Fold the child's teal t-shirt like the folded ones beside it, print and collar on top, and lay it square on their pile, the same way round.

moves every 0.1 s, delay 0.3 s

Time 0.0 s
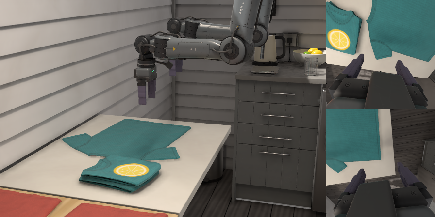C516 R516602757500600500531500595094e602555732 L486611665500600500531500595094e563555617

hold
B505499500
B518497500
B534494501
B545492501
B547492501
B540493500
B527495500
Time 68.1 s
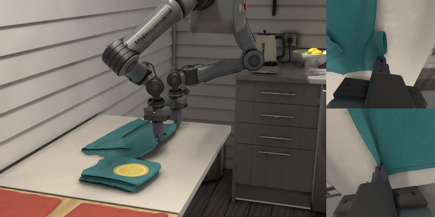C516 R517661749507600496411508544004e601585749 L495649666507600496589492456003e467558602

R495496503499500497500 L484487508499500496500e482481514
R494496503498500496500 L484489508499500497500e482480514
R494497502498500496500 L483490508498500497500e484481515
R494497503499500497500 L482492509498501496500e486482516
R495497503499500497500 L482493510498501496500e486481516
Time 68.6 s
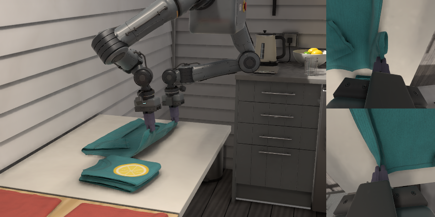C516 R515658750513599493411515544004e596587745 L487642670513599494589485457003e457548610

R495498503498500497500 L482495510498500497500e487482516
R494498503498500497500 L480496510499500497500e491486514
R494498503499500496500 L480497510499500496500
R494499503499499496500 L482499509498500496500
R495500503498500497500 L482500509498500497500
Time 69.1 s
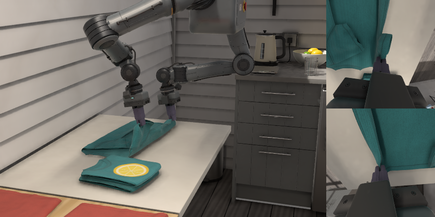C516 R511657751519598490412521544003e590589743 L477638675519598490587478457003e450539618

R495500503498500497500 L481501510498500497500e495494516
R494500502498500496500 L481503509499500497500e495494518
R493500503499500497500 L482504510499500497500e496494518
R495501503499500497500 L483507508498500497500e496493522
R496502503498500496500 L483509509498500497500e498497523
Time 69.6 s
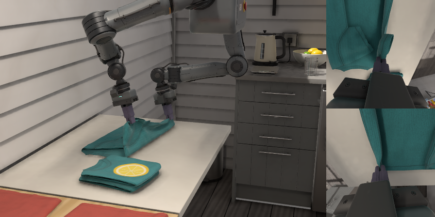C516 R508656753525596487414528543003e582591743 L467639681526596487586471458003e448536626

R495503503498500496500 L484510509499500497500e500502521
R494503502498500497500 L485511507498500496500
R496503502498500497500 L486512506498500496500
R497503502499500497500 L487513507498500497500
R497504502499500497500 L489515506498500497500
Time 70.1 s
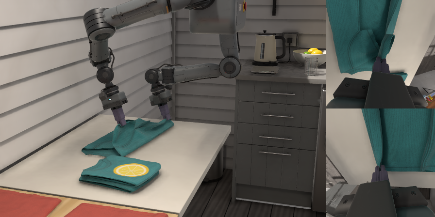C516 R505657754531594485416534542003e576592743 L457643685532593484584464459003e447536638

R497505502498500496500 L490516505499500497500
R497505501498500496500 L491517505499500497500
R497504501498500497500 L492517504498500497500
R499505502498500497500 L494517504498500496500
R499505501499500497500 L496518502498500496500
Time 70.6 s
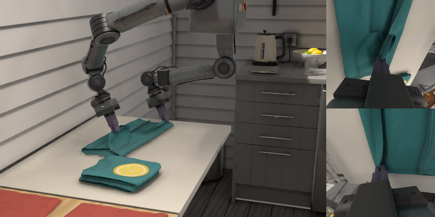C516 R503660755537591482418541541003e570593744 L451652688538591482581458460003e451541651

R499503500499500497500 L497512501
hold
hold
hold
L500500500
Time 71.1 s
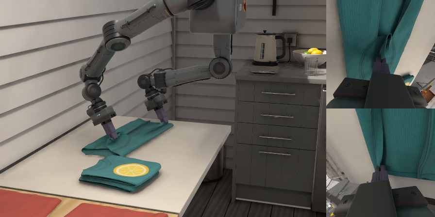C516 R503662756541589480420546540003e566593744 L449659689542588479579453461003e458548664

hold
hold
hold
R498500501501500502500 L500501500500500501500
R497500502502500504500 L500502500501500503500
R496500502503500505500 L501502499502501504500
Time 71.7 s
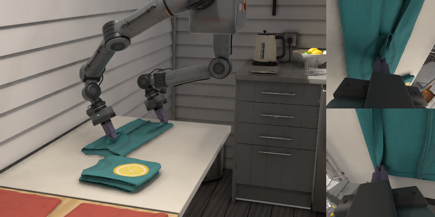C516 R503662756541589480420546540003e566593744 L449658689542588479579453461003e458548664

R496500501502500505500 L500502499502500504500
R498500501501500503500 L500501500502500502500
hold
L500500500500500500500
hold
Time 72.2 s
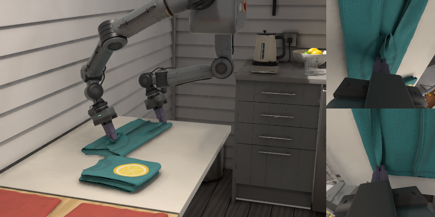C516 R501662756534593483417538541003e569593744 L449659689537591482582459459003e455547657

R500500500501500501533 L500500500500500500540
R500500500502500503500 L501500499501500502540
R501500499503500506500 L501499499502500505540
R501499498504500508500 L501499498503500507540
R501500498504500509500 L501499498504500508531
R501500499505500510500 L501498499505500509500
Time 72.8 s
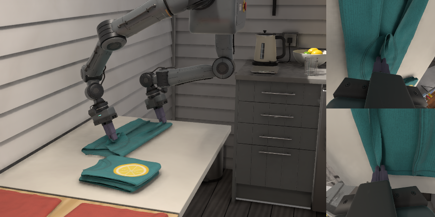C516 R501661757530594485416534542017e572592744 L449660689534592483583462459017e454546653

R500499499505500510500 L501498499505500509500
R500499499504500509500 L501499498504500507500
R500500499504500508500 L501499499503500505500
R500500499 L500499500502500503500
hold
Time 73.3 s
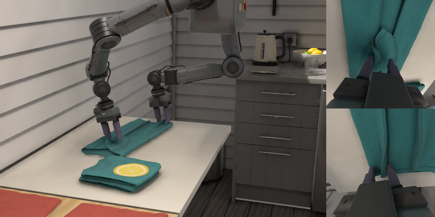C516 R501661756513599493412515544036e583591746 L450659688519598490587478457043e450543640

hold
L500500499
R501500500
hold
hold
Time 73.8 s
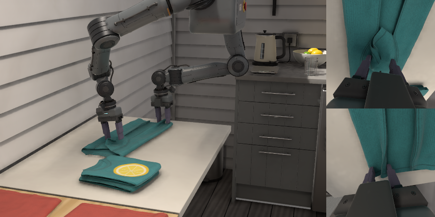C516 R501661756508600496411509544036e585590748 L450658688516598493588483456055e450543638

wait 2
R499501500 L498502501
R498503501 L495505501
R497503502 L494505502
R496502502 L492503503
R494502503 L490502504
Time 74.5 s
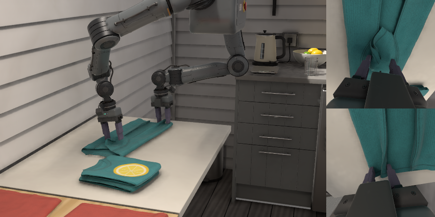C516 R501662756508600496411509544036e585591748 L449659688516598493588482456055e450543639

R492501504 L487501505
R491500504499500499500 L485501506
R491501504 L484500507
R490500505499500498500 L483500507
R491500505499500498500 L484500507
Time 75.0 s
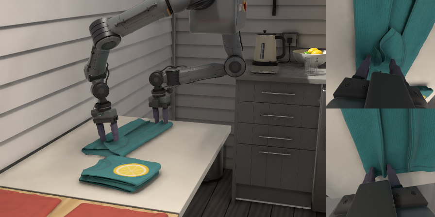C516 R498662757509600496411510544036e581591747 L443661690516598493588482456055e451544643

R491500505499500497500 L484500507
R492500504498500496500 L485500507
R491499505498500497500 L485500507
R491499505498500496500 L485500507
R491499504498500496500 L486500507
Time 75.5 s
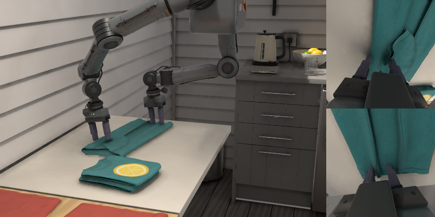C516 R493663760514599493412515544036e573593747 L434661694516598493588482456055e453545651

R491499503498500496500 L487500507
R495499502 L492500504
hold
hold
hold
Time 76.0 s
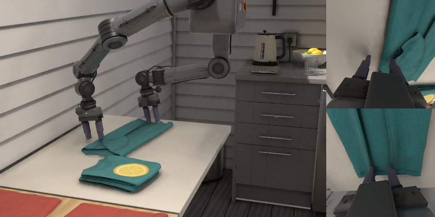C516 R488662762520597490413523543036e564593748 L427660698516598493588483456055e456546661

R500500501
R500499500500500500509 L499499500500500500491
R498493494501503500500 L500493500500503501500
R495485488501506501500 L499487501501506501500
R493482484501508501500 L498484501501508501500
